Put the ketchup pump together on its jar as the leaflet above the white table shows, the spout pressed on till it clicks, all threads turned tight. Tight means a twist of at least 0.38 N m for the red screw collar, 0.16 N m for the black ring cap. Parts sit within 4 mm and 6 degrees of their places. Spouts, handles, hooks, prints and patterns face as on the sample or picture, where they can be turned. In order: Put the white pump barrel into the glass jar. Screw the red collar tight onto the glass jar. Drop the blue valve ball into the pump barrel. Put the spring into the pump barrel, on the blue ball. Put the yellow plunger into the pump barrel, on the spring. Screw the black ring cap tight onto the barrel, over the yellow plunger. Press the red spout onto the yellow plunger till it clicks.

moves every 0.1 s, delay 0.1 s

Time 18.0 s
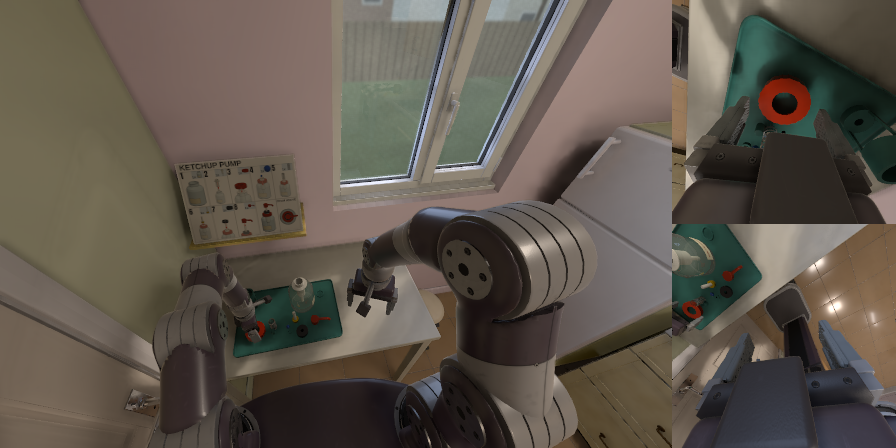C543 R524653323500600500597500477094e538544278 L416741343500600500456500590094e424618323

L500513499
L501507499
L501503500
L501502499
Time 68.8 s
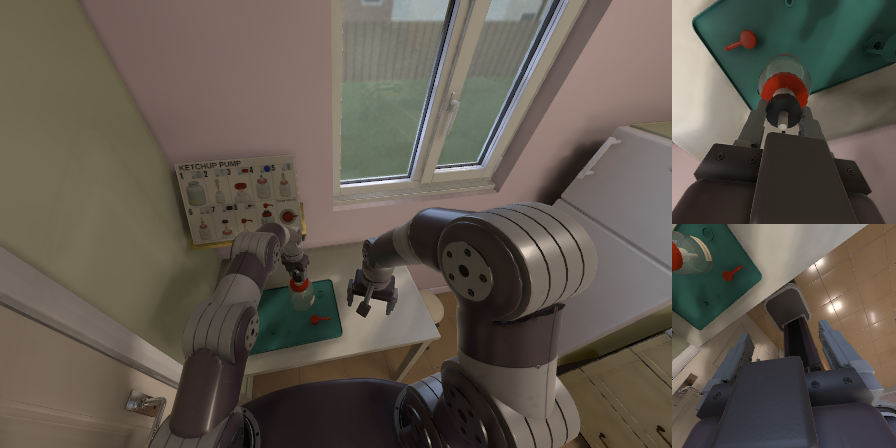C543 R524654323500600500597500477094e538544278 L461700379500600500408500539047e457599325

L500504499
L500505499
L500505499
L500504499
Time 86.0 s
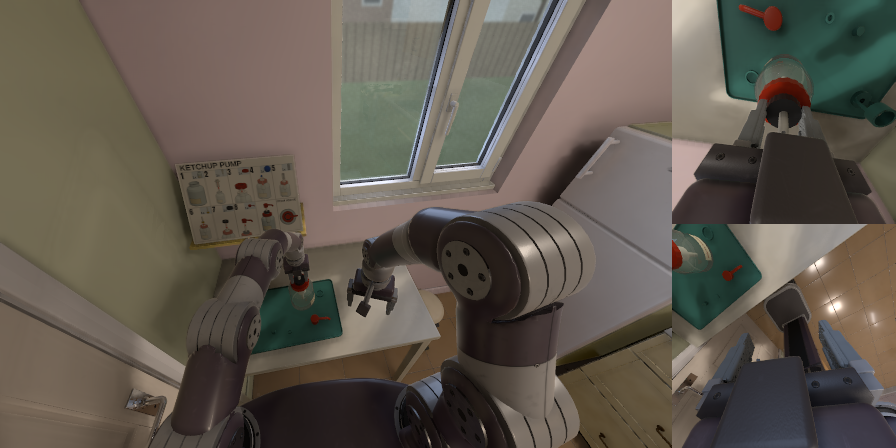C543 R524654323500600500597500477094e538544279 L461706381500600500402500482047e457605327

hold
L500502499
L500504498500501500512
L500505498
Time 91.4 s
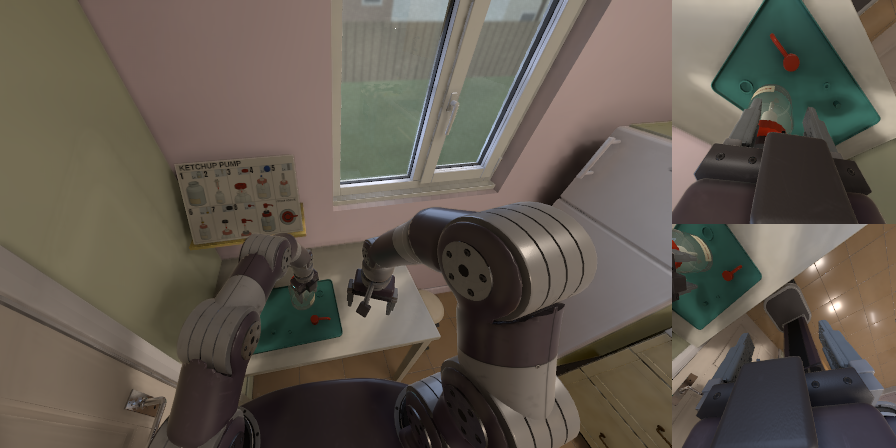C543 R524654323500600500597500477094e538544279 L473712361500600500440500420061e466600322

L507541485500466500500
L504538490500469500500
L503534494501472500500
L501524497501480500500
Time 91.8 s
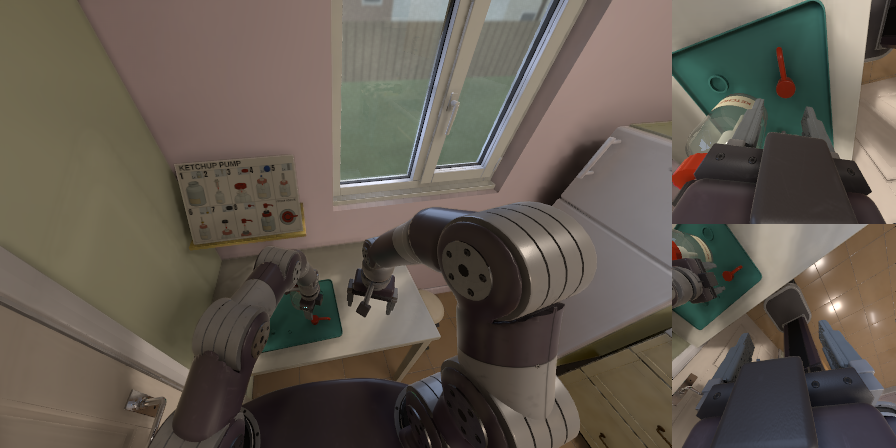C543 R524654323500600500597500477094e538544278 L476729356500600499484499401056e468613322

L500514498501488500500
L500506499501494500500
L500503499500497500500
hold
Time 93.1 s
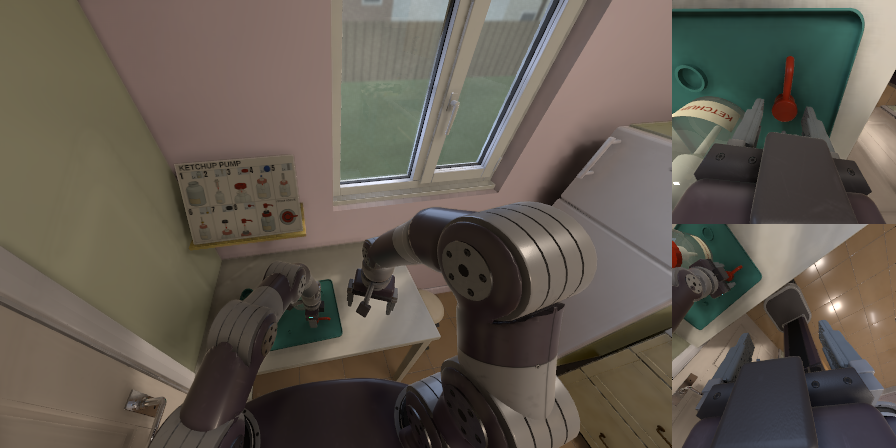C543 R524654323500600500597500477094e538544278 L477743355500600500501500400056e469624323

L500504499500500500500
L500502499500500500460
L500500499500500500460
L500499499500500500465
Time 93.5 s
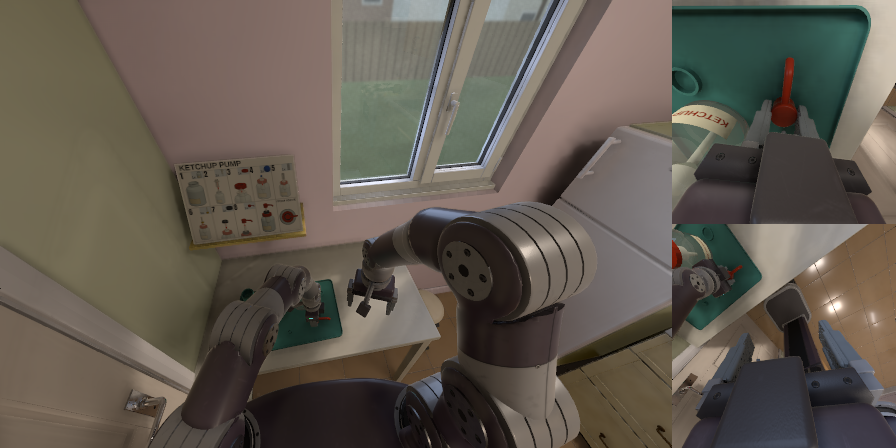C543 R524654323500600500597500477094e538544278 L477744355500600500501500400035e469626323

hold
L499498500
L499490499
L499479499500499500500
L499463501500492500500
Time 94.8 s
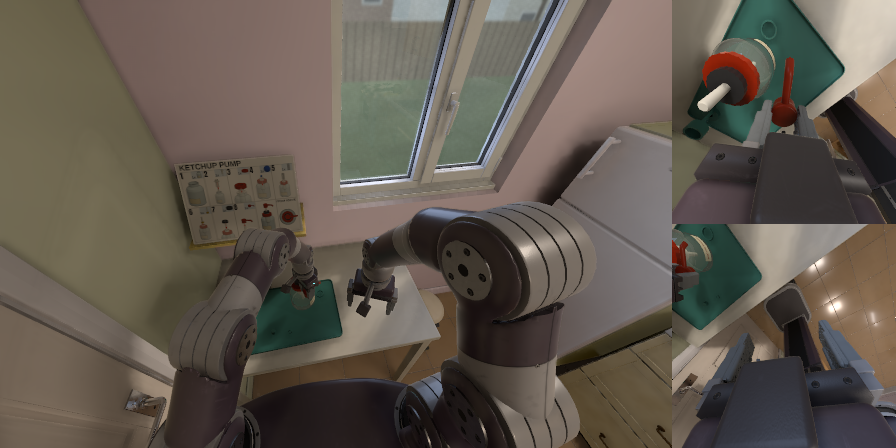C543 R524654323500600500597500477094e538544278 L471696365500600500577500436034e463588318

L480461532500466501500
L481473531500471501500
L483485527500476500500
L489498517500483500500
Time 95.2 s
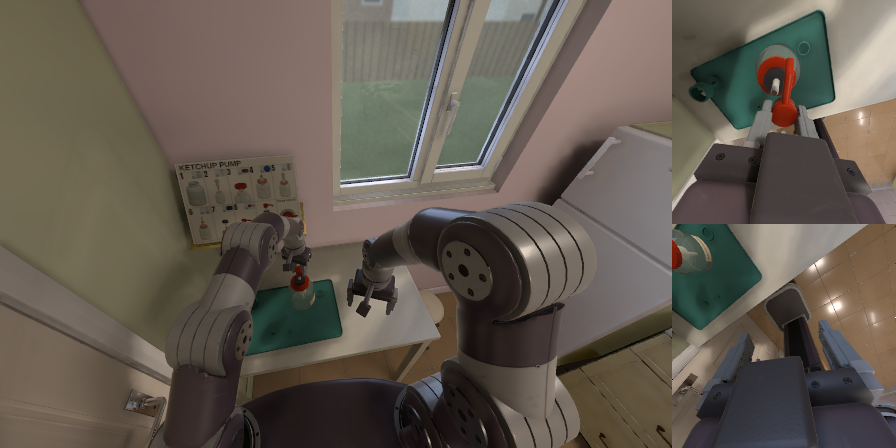C543 R524654323500600500597500477094e538544278 L463684378500600500597500474034e458588321

L495506508500489500500
L498507502501494500500
L499504500501497500500
L500501499
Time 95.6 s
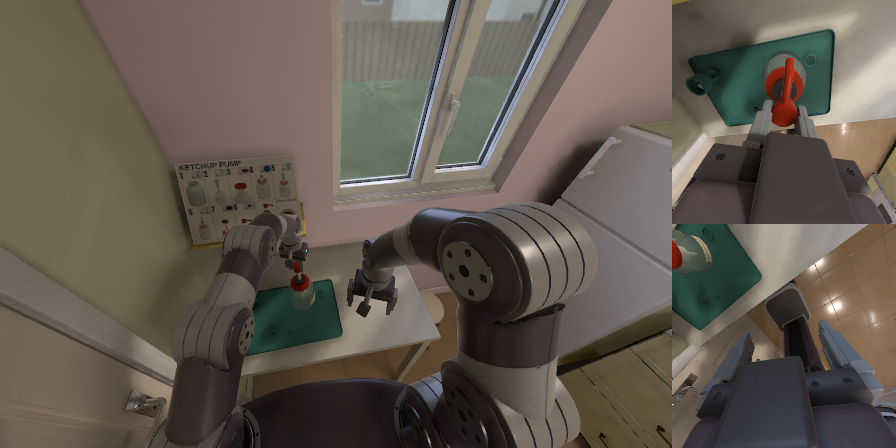C543 R524654323500600500597500477094e538544278 L461686380500600500599500485034e457591322

hold
hold
L500500498
L500502498
L501503498
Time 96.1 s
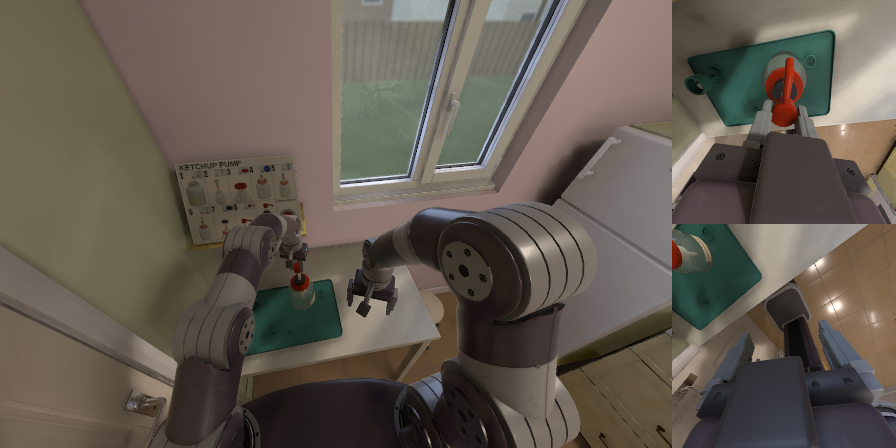C543 R524654323500600500597500477094e538544278 L461687380500600500599500485034e457591322

L501503498
L500504498
L499504499
L499504499
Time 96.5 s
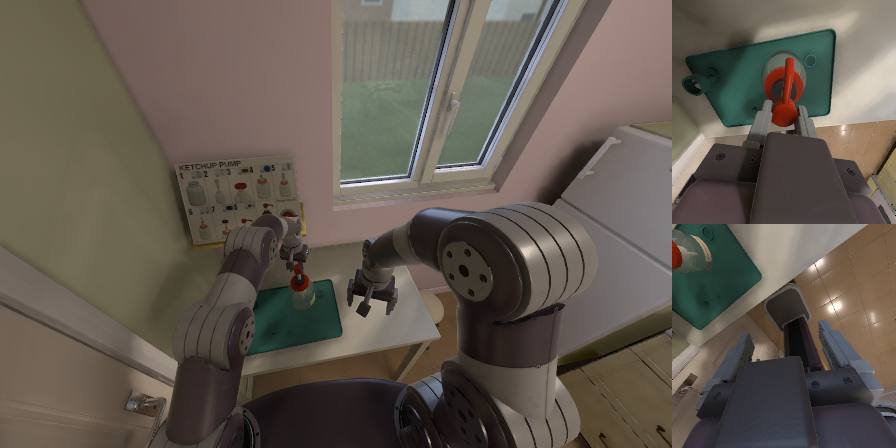C543 R524654323500600500597500477094e538544278 L462689380500600500599500485034e457593323

L500504499
L500505499
L500505499
L500506499
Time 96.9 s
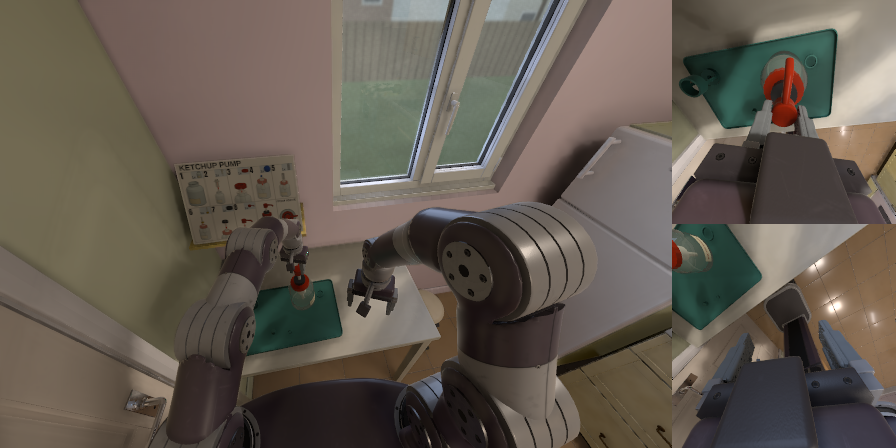C543 R524654323500600500597500477094e538544278 L462691380500600500599500485034e457594324

L500508499
L499510499
L499512499
L499514498
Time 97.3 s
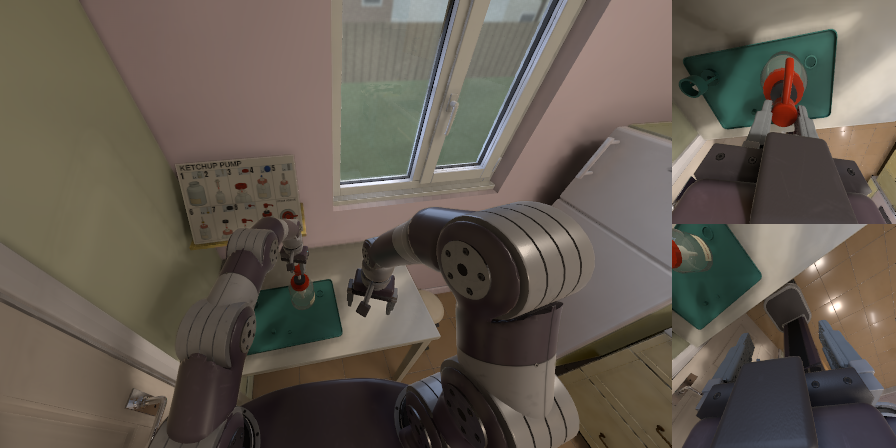C543 R524654323500600500597500477094e538544280 L462691381500600501599500485034e457595325

L499516498
L499518498
L499520499
L499521498
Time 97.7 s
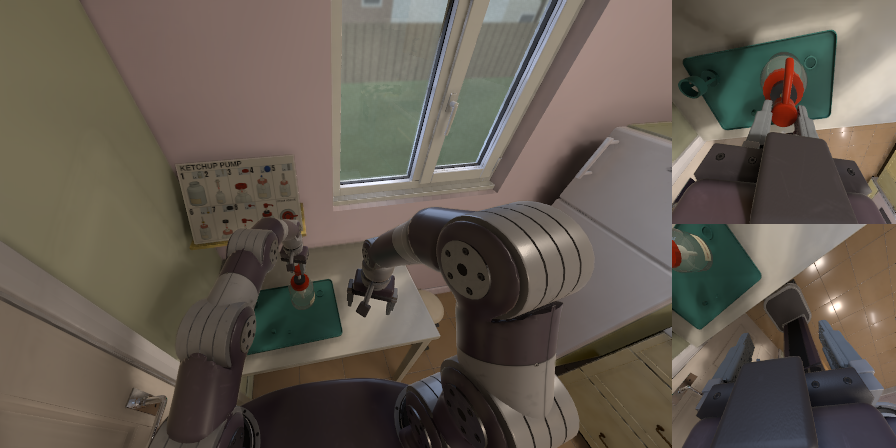C543 R524654324500600500597500477094e538544280 L461691382500600501599500485034e456595326

L499501502500500500500
hold
hold
hold
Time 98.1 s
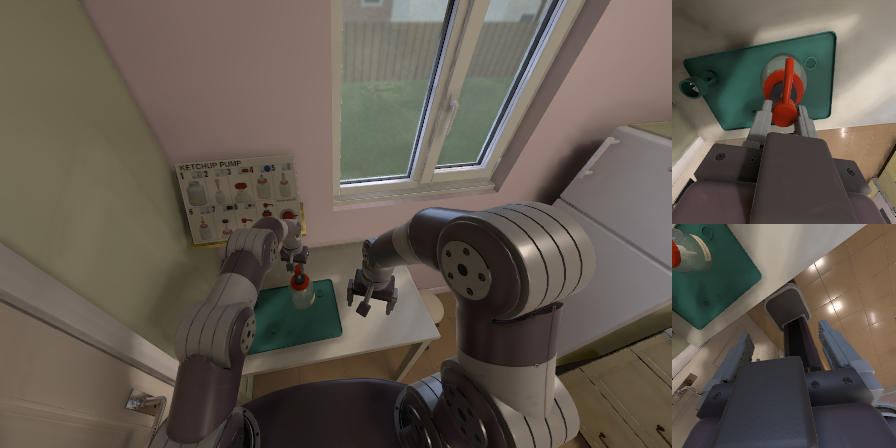C543 R524654323500600500597500477094e538544279 L462691381500600501599500485034e457594324

hold
hold
hold
L500500500
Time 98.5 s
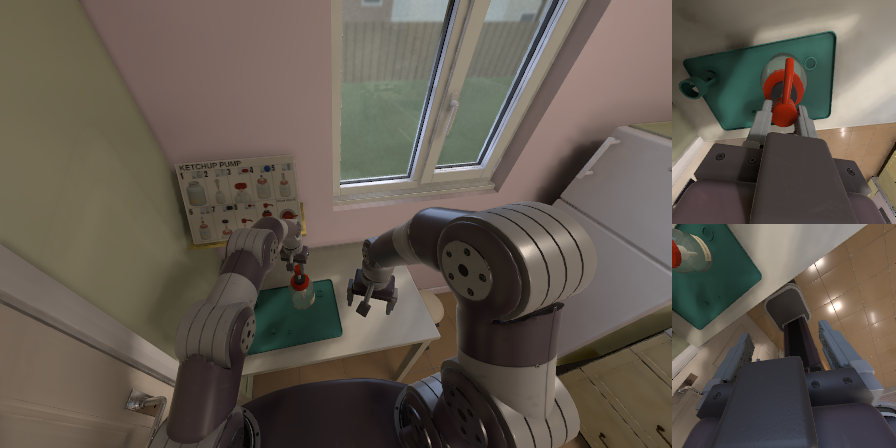C543 R524653323500600500597500477094e538544279 L462691381500600501599500485034e457594324

hold
R500500499
hold
hold
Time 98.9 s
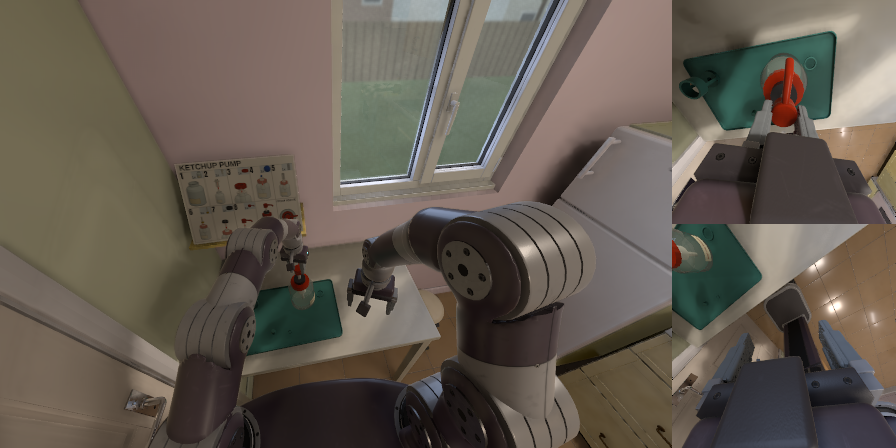C543 R524654323500600500597500477094e538544279 L462691381500600501599500485034e457594324

L500499499
hold
hold
hold
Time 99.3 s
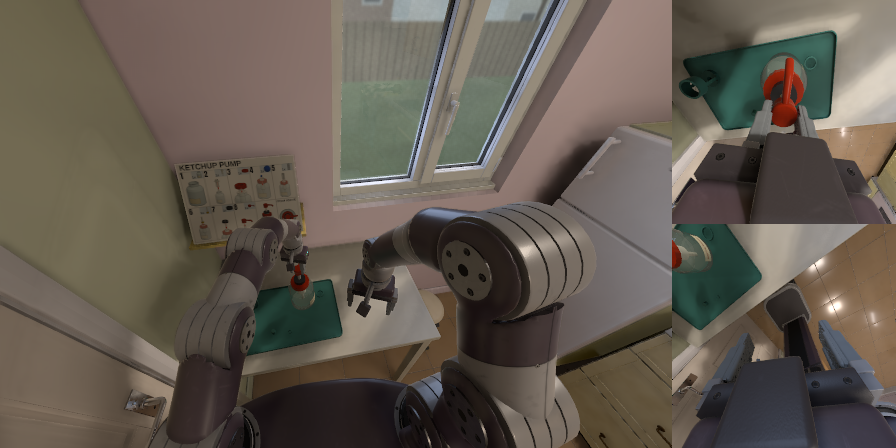C543 R524654323500600500597500477094e538544278 L462691381500600501599500485034e457594323

L500499499
hold
L500499499500500500500
hold
L500499499500500500524
hold
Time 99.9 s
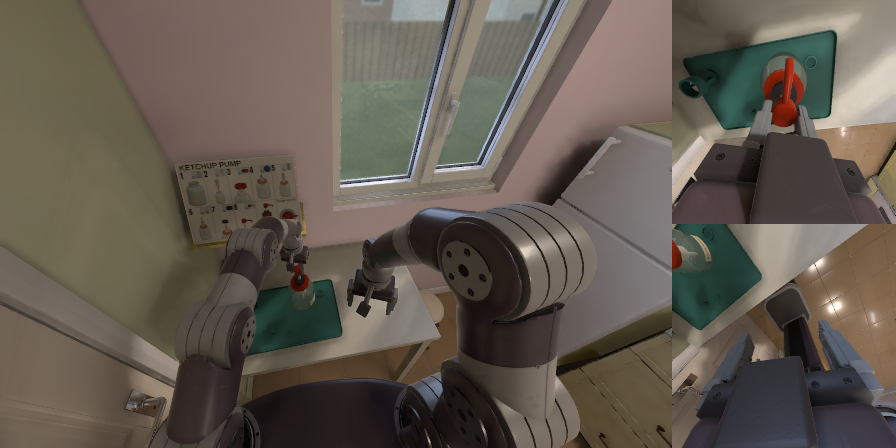C543 R524654323500600500597500477094e538544278 L462691380500600501599500485039e457594323

hold
L500499499
L500498499
L499492499
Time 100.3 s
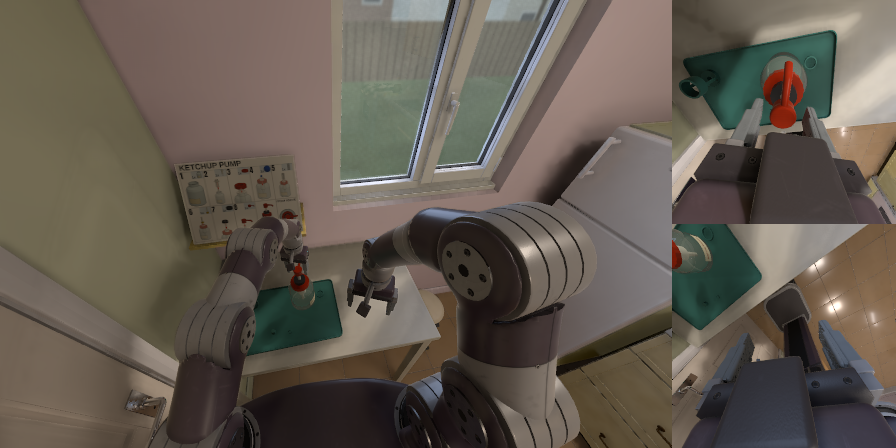C543 R524654323500600500597500477094e538544278 L462691381500600501599500485058e457594323

L499483497
L498470490
L498461482500500500512
L497463477
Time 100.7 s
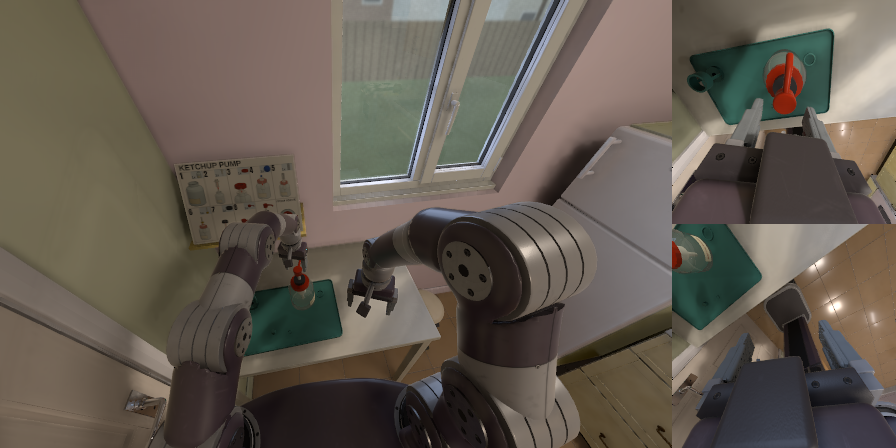C543 R524654322500600500597500477094e538544278 L461680377500600501599500485071e456584318

L497471478500500500500
L498486484
L499498490
L499503495
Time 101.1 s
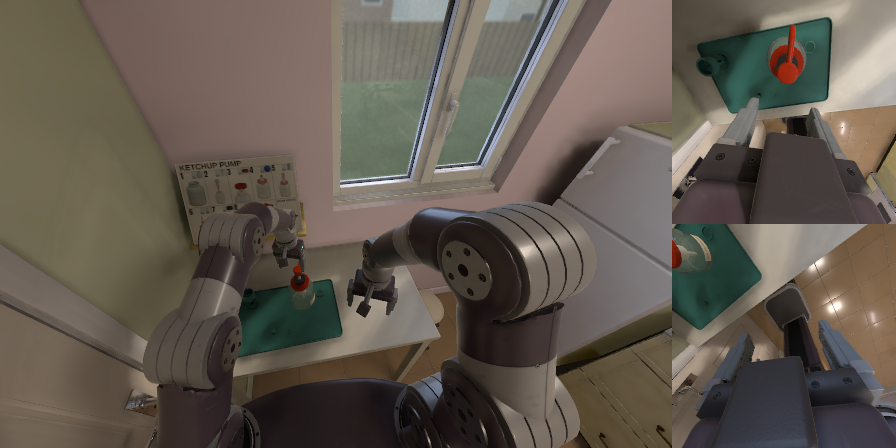C543 R524654323500600500597500477094e538544279 L460673371500600502599500485070e456575314

L499503498
hold
hold
hold
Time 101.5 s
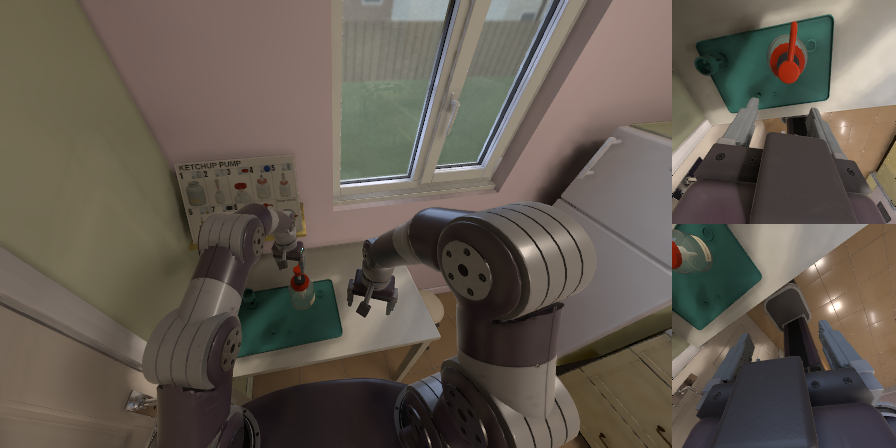C543 R524654323500600500597500477094e538544278 L460674370500600501599500485070e456576313

hold
hold
hold
hold
hold
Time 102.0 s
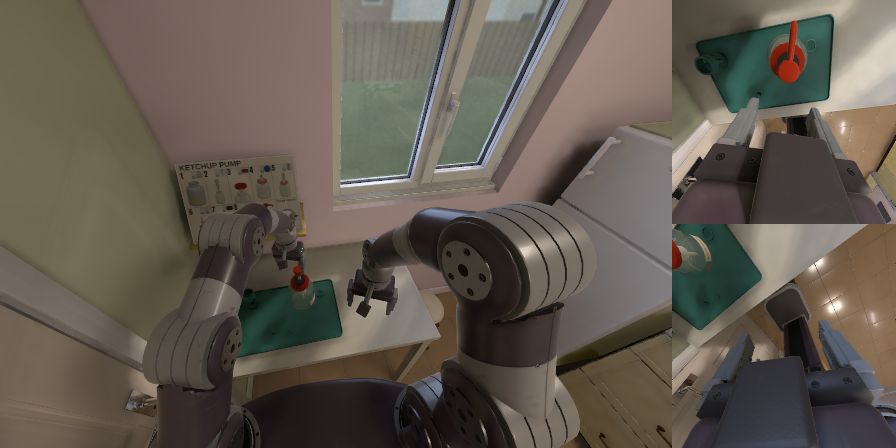C543 R524654323500600500597500477094e538544278 L460674370500600501599500485070e456576313

hold
hold
hold
hold
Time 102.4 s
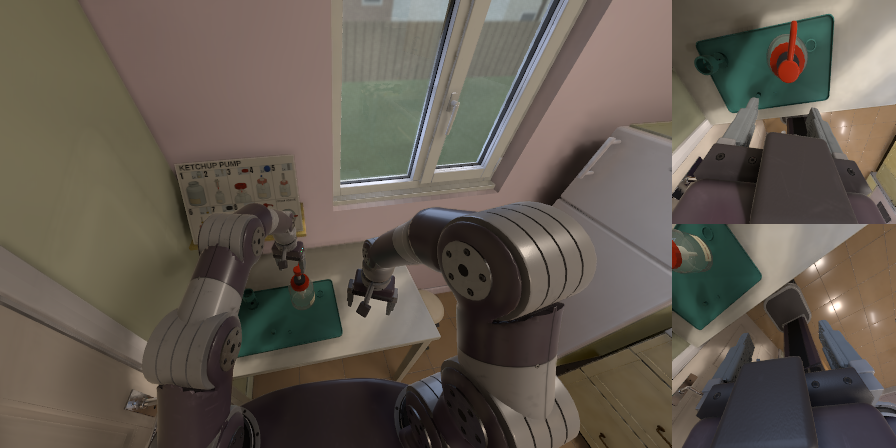C543 R524654323500600500597500477094e538544278 L460674370500600501599500485070e456576313

hold
hold
hold
hold
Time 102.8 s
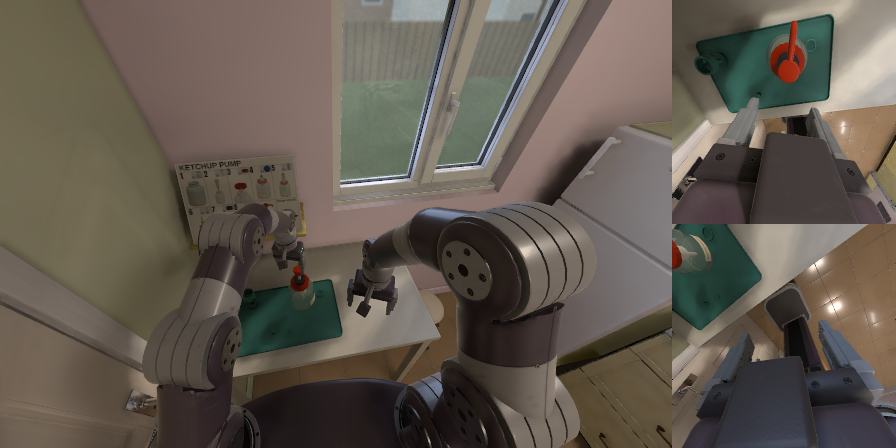C543 R524654323500600500597500477094e538544278 L460674370500600501599500485070e456576313

done
